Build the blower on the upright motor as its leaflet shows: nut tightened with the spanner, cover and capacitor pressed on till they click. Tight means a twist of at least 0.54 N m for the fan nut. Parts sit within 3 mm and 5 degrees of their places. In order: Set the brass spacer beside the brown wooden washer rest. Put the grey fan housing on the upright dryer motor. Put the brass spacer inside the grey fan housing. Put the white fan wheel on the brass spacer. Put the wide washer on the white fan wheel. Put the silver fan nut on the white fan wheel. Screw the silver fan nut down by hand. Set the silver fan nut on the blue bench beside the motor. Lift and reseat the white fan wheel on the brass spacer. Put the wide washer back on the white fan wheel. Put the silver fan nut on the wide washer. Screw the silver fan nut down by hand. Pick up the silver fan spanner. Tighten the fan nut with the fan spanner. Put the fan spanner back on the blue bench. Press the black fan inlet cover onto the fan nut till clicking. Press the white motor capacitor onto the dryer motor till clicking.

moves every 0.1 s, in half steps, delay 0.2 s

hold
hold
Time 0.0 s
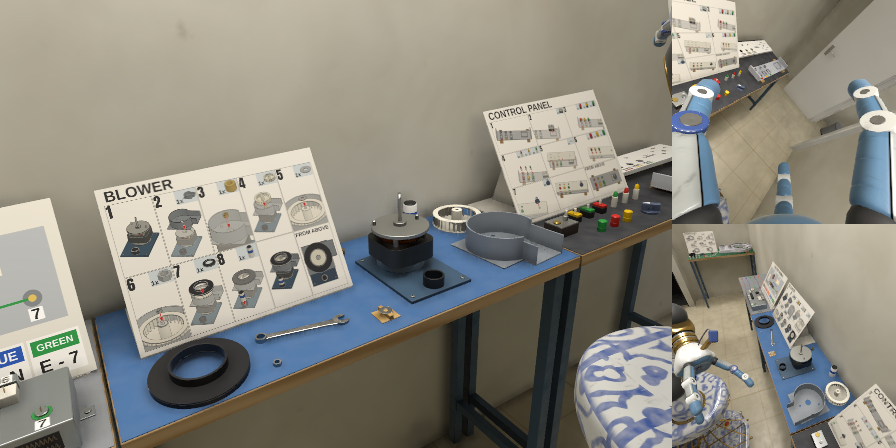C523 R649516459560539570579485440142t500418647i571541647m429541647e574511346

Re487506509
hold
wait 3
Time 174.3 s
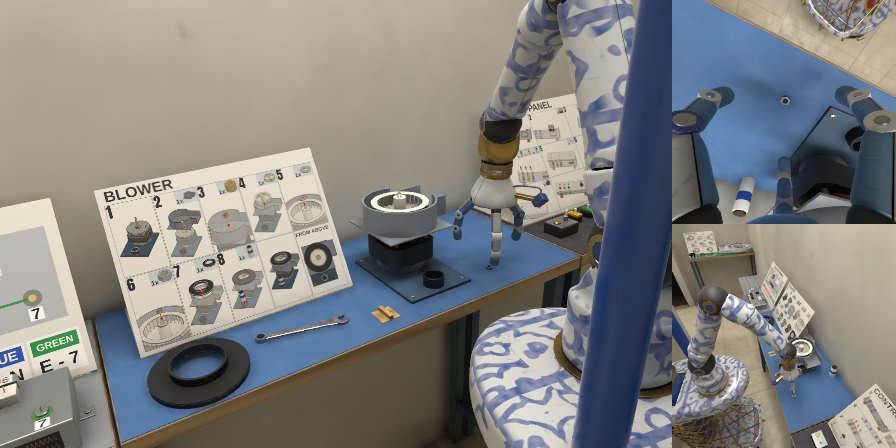C523 R574611491498599511405502467116t500435647i557533647m443533647e583492422

R470396502530566528500t500507500i491495500m509495500
R458396507516572534500t500508500i490495500m509494500
R443400512501576536500t500508500i490495500m509494500
R424412519486576534500t500508500i490494500m510494500
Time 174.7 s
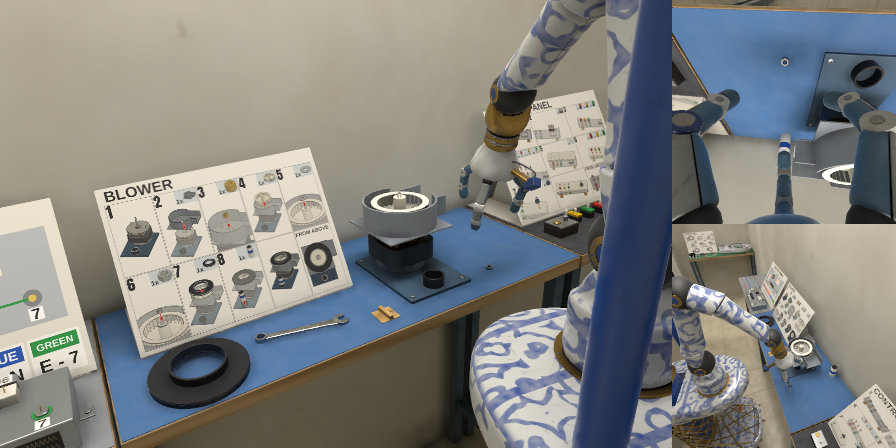C523 R567586492491592537403483517092t500443647i545526647m455526647e589487400

R411430522475574532500t500508500i490494500m510494500
R399458526464570520500t500508500i489494500m511494500
R394484526454564509500t500510500i490494500m511494500
R402512524456554498500t500512500i495497500m506497500
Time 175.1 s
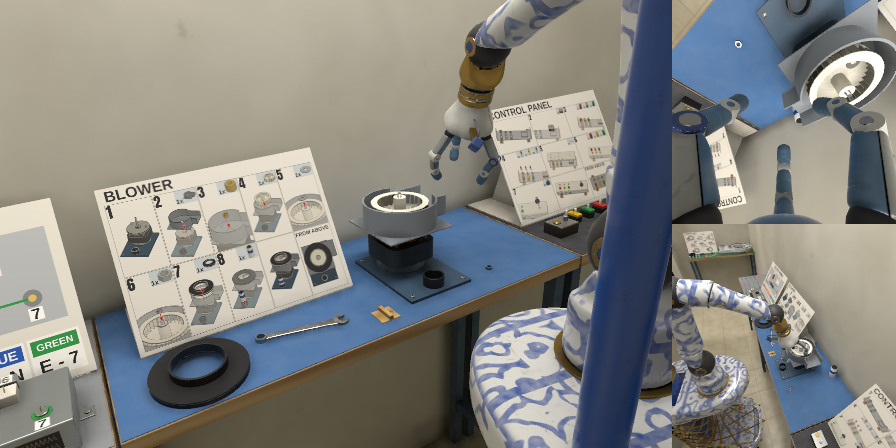C523 R552571495489595530428471564070t500451647i535520647m465520647e585488406

R419530520464544494500t500512500i496497500m505497500
R442542513475532494500t500505500i498499499m502499499
R461546509486522496500t500503499i493496498m507496498
R481542504494512499500t500503500i499500500m501500500
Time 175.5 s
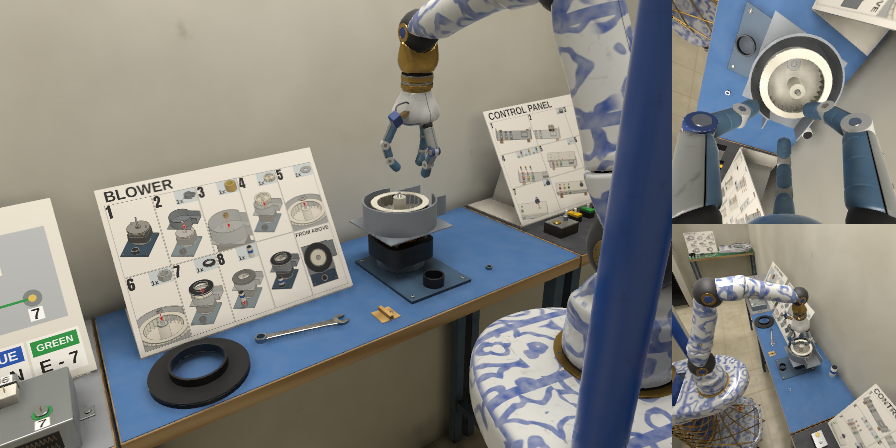C523 R533574499498600504458495591049t500465647i527516647m473516647e570496427

R493532503500506500500t500503499i498499499m503498499
R500518500t500508498i493496497m507496497
Rt500501500i501500500m499500500
Rt500501501i503502501m496502501
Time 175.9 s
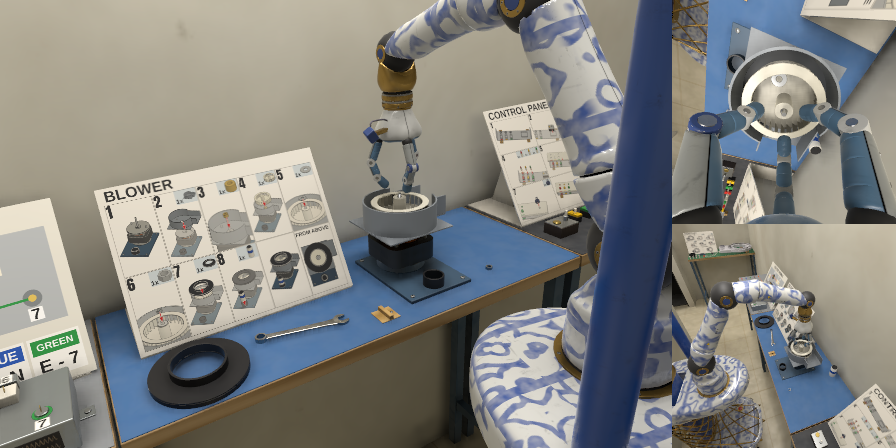C523 R529583499500600500467500594042t500468646i524514646m476514646e567499430

hold
R500502500
R500512500499500502500
R500524500
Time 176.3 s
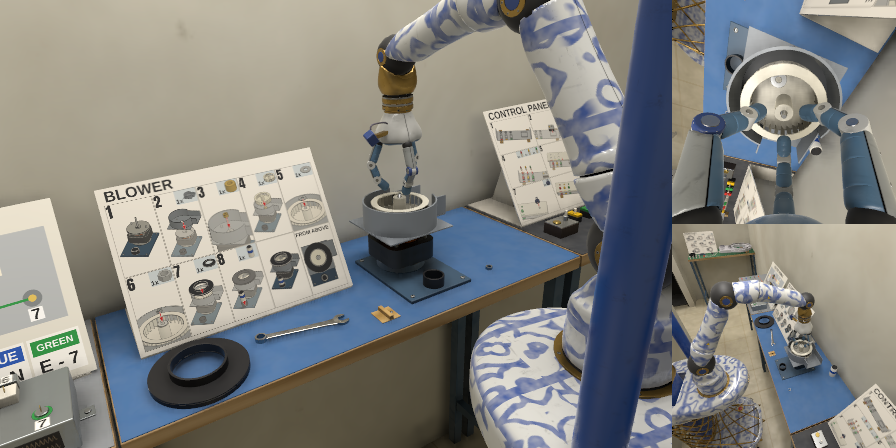C523 R529583499500600501467499594043t500470647i525515646m474515646e567499430

R500530500e491506504
R500530500e489506503
R500526500
R500520500
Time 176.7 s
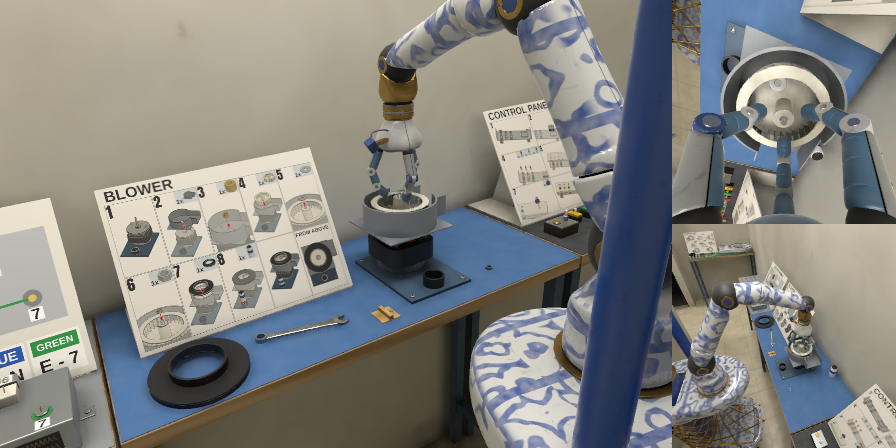C523 R529588499499600500467500594044t500470647i526515646m474515646e566500431

R500510500
hold
hold
Rt500506500i496497500m504497500
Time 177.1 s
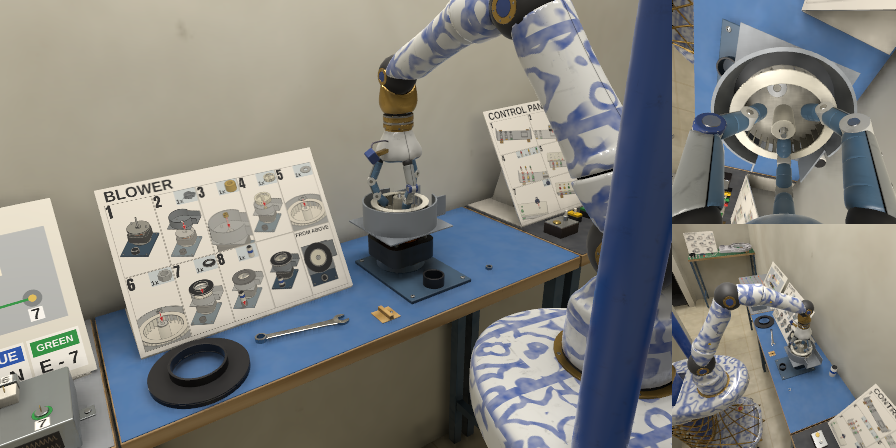C523 R529592499499600500467500594044t500470647i526515646m474515646e565501432

Rt500511500i491495500m509495500
Rt500512500i490494500m510494500
Rt500512500i490494500m510494500
Rt500505500i491495500m509495500
Rt500502499i499499499m501500499
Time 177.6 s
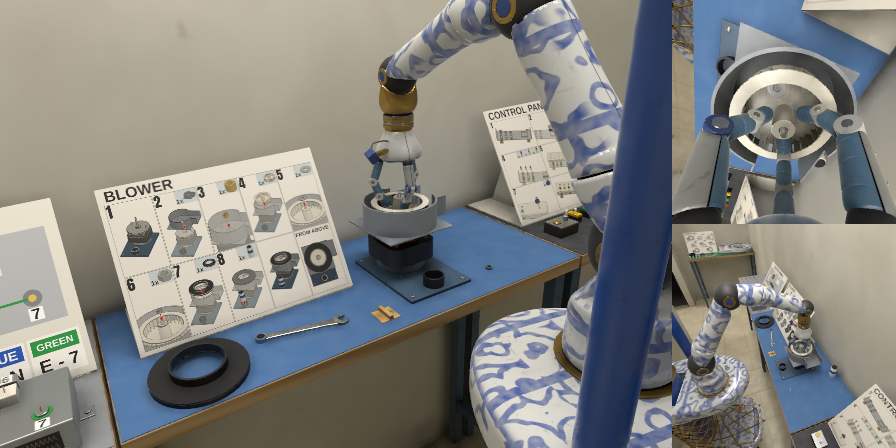C523 R529592499499600500467500594022t500481647i517510647m483510647e565501432

Rt500509495i490494494m511494494
Rt500518490i480489486m520488486
Rt500523487i474485482m526485482
Ri475486483
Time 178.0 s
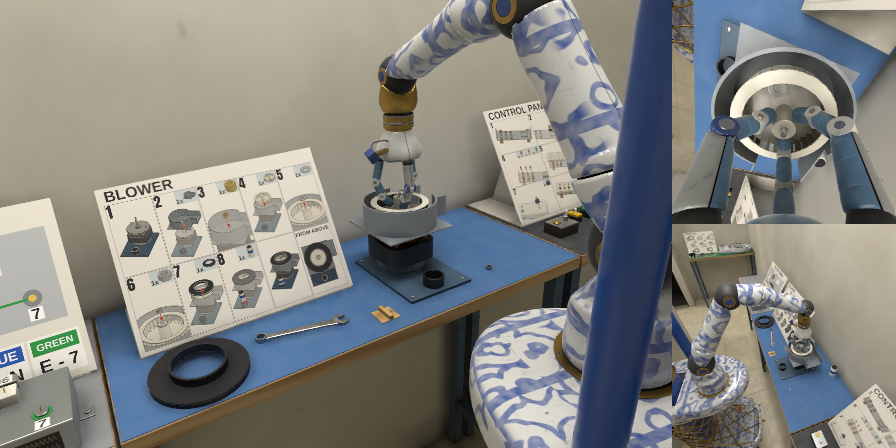C523 R529592499499600500467500594019t500483647i515509646m484509646e565501432

Rt500521489
Ri476487484
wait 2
R500490500
R500480500
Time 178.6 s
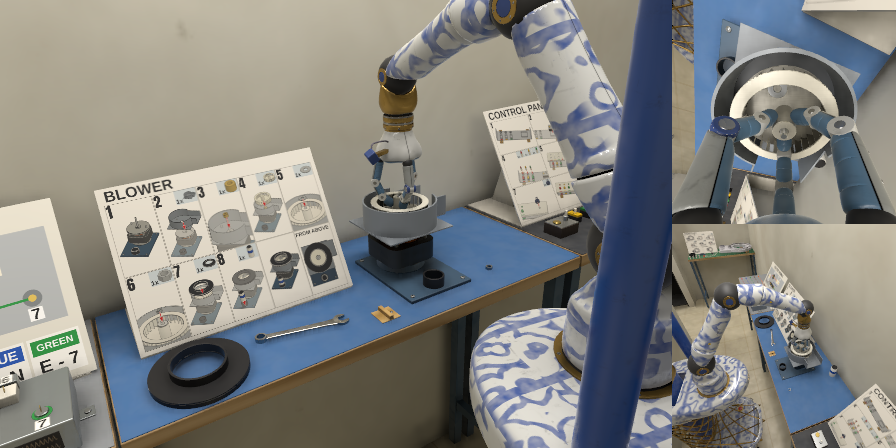C523 R529592499499600500467500594018t500484646i515508646m485509646e565501432

R502472501
R502466501
R500460500
R500454500
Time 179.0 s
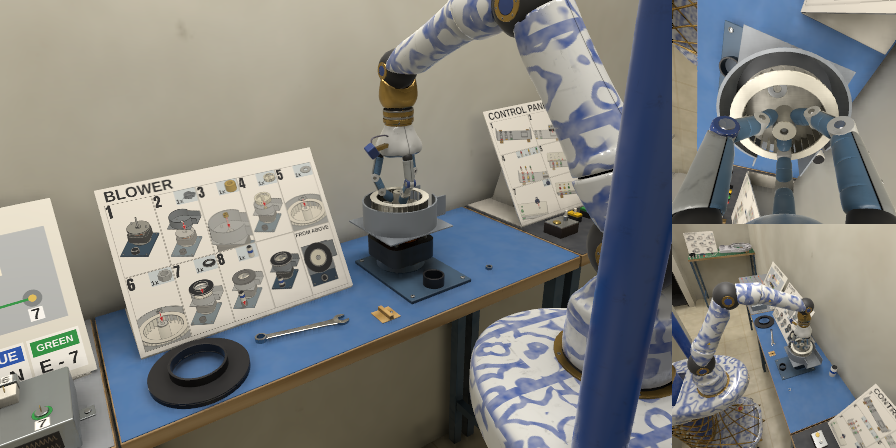C523 R529586499499600500467500594018t500484646i515508646m485509646e566500431

R500450500i475488484m525484483
R504450500
R526456507
R549462516499500502500
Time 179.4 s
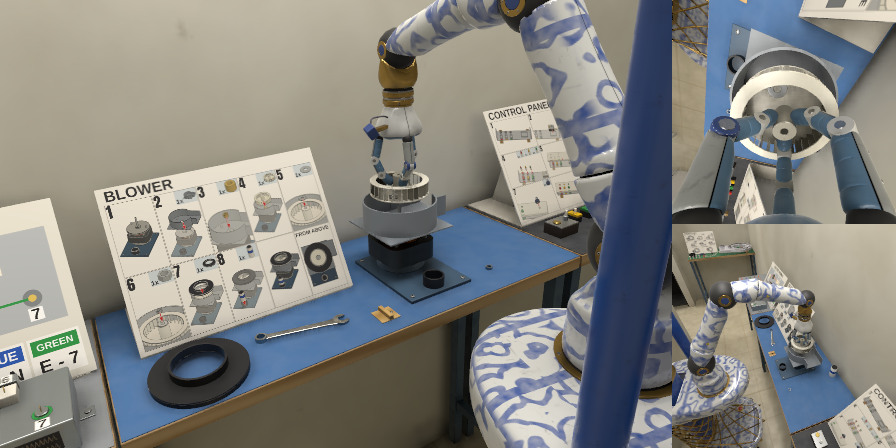C523 R530576499499600500467500594018t500484646i515509646m484509646e568498429

R566472523501502503500
R574478525501502506500
R577484525503504511500
R578488526505506515500
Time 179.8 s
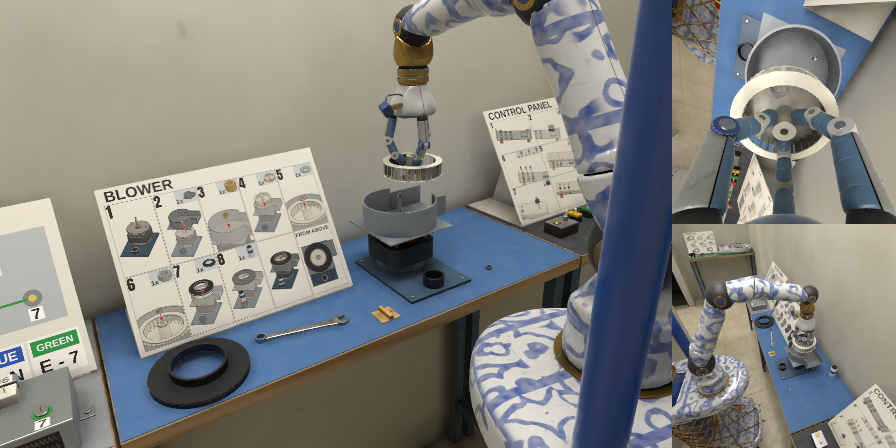C523 R542569504497600501467498595018t500484646i515509646m484509646e573496428

R577492527508508521500
R577496527510512525500
R572500524511512528500
R564502522510512530500
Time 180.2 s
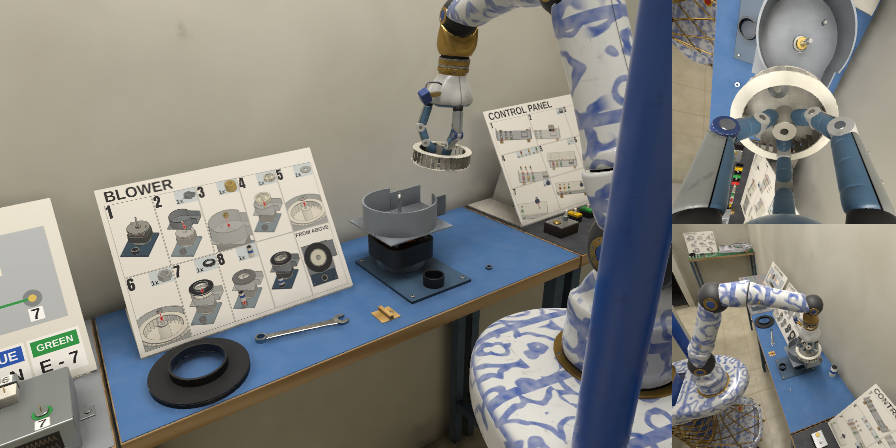C523 R559568510481598506475489596018t500484646i514509646m484509646e582494426

R557504519510512530500
R551506516512512529500
R547508515515512528500
R543510515513512527500
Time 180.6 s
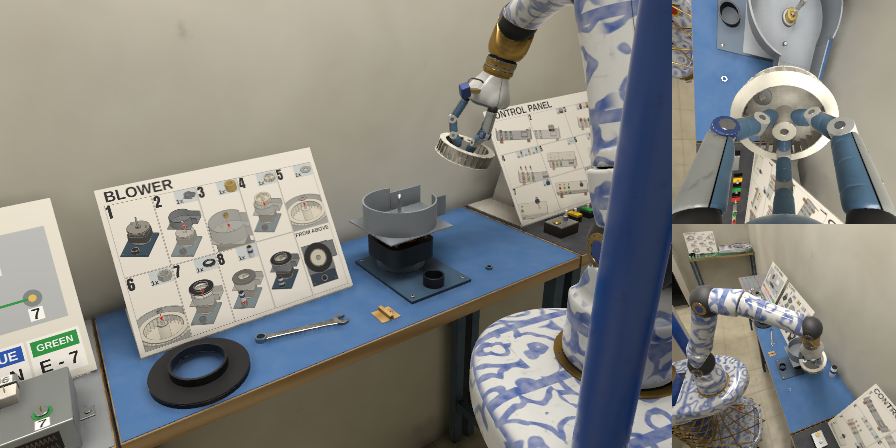C523 R571569515461591516487477597018t500484646i514509646m484509646e589493426

R539512513512512529500
R536514511512512529500
R531516510515510528500
R530518509515510528500
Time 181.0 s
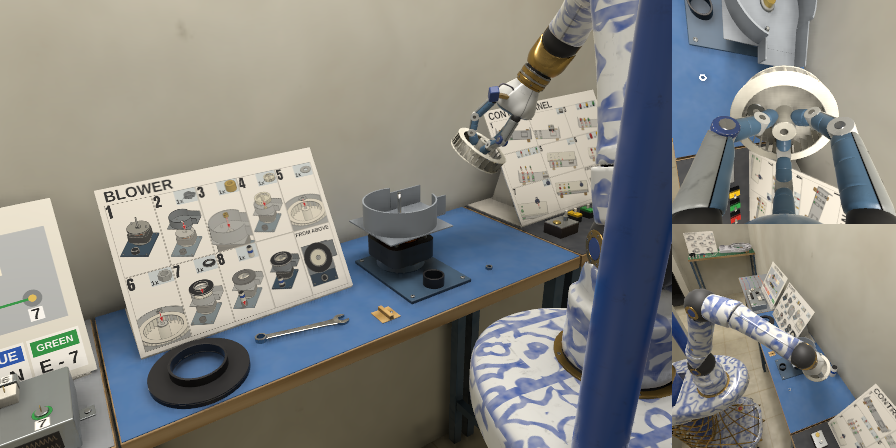C523 R579571518445578528502467594018t500484646i514509645m484509646e595494426

R528520508513512527500
R526522507515512526500
R522526507516512527500
R520528506516512527500
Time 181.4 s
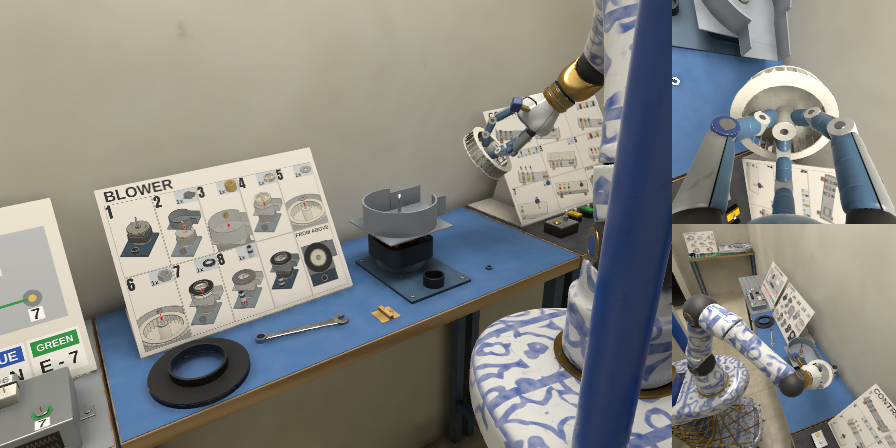C523 R584574520434564539515460590018t500484646i514509645m484509646e600496429

R517532503516510527500
R514536504517510525500
R512544503517510525500
R511550502516510524500
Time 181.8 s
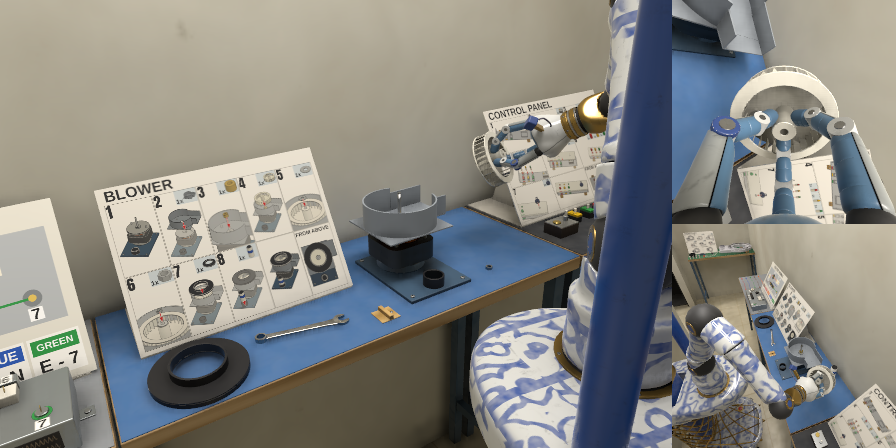C523 R588581522426542553533453582018t500484646i514509645m484509646e607500436

R509556501515510521500t500520489i477487485m526485482
R504560500514508518500
R503556499510506514500
R503550499506504509500
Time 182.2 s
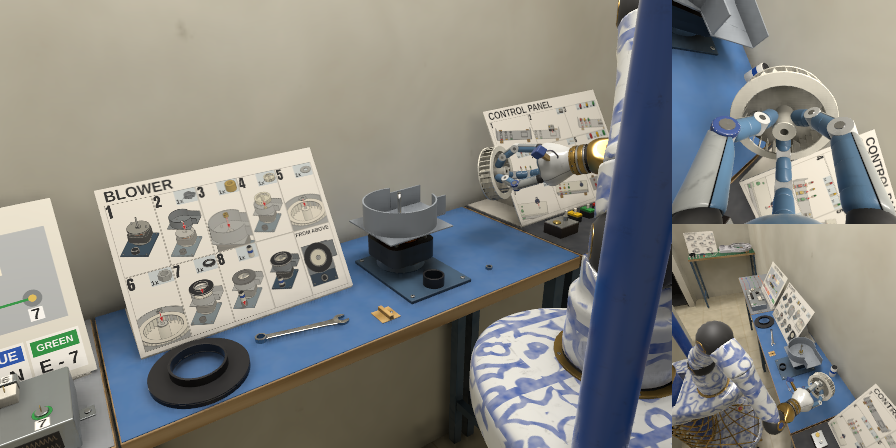C523 R590591523425525561545451575018t500484646i514509645m484509646e615510446

R501542498504502505500
R500536500
R500528500
R498524499501500503500
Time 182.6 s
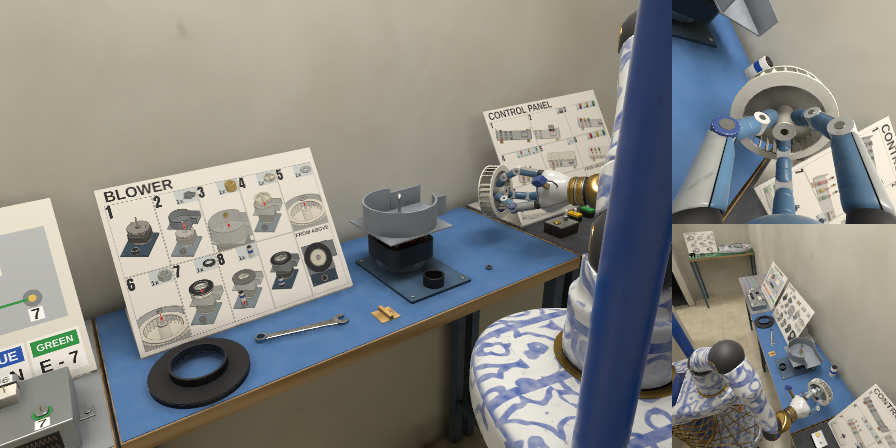C523 R590602523425517564550451571018t500484646i514509645m484509646e620518452

R500518500510500511500
R500516500516500520500
R500512500520502524500
R500510500523502524500
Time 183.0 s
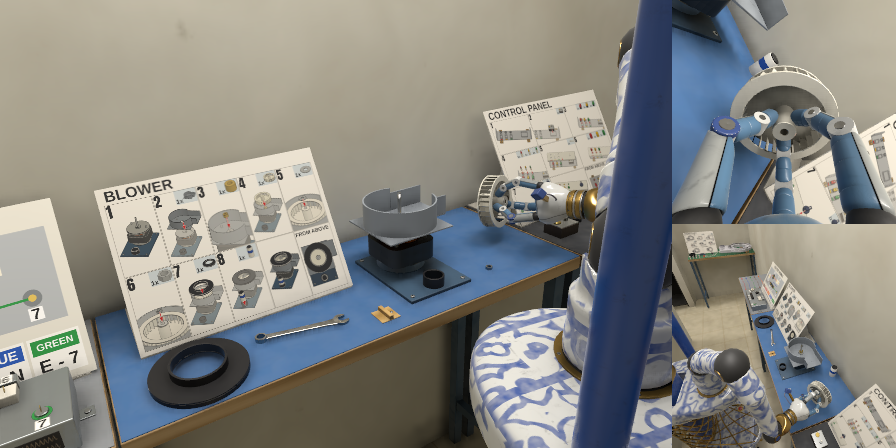C523 R590607523424507565553451569018t500484646i514509645m484509646e624526456

R501508498521500523500
R501506498519500522500
R500506500516500520500
R500504500512500515500
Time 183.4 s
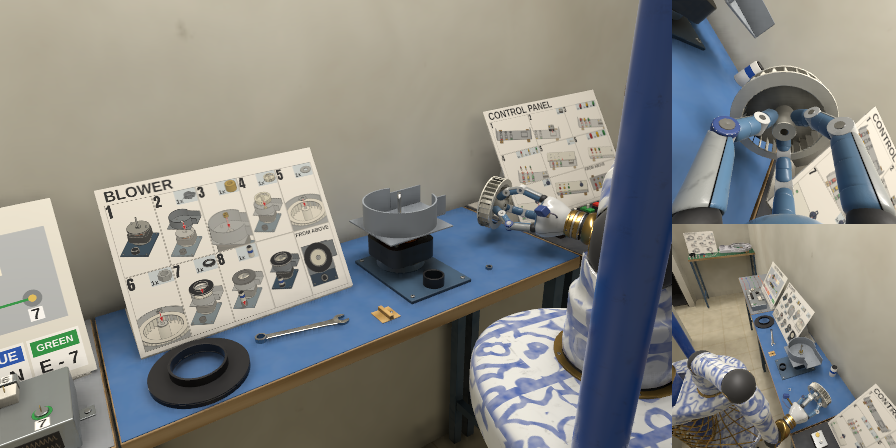C523 R590608523425487565561451561018t500484646i514509645m484509646e631539460

R500500500507500507500t499520489m527485481
hold
hold
hold
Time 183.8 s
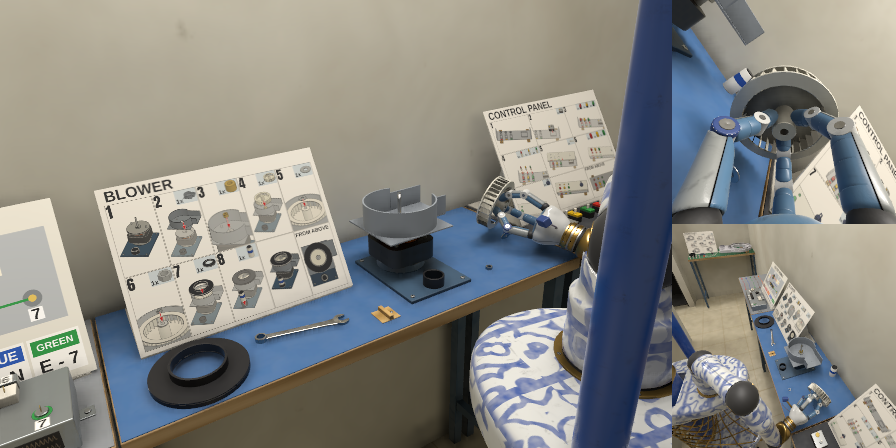C523 R590608523426476563566451558018t500484646i514509645m484509646e633545462

R500500500498500503500
R498500499484494518500
R498500499470488533500e501508503
R498500499464486539500
